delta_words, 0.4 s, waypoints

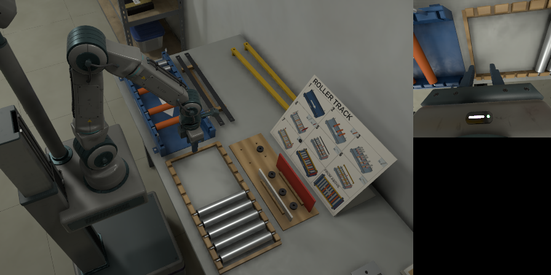R -56 1050 777, 0 100 1, 43 1 -90, 35. Base. Camera 1967, 0 79 61, 100 0 0

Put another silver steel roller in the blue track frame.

R right 63 near 140 tipaway 0 B500500500
